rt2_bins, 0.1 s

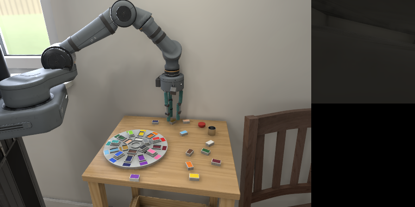R 592 91 36, 0 0 -100, 89 45 0, 35. Base. Camera 307 -753 500, 22 89 -41, 97 -26 -4

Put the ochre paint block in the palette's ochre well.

0 128 128 121 128 128 128 185 128 128 128
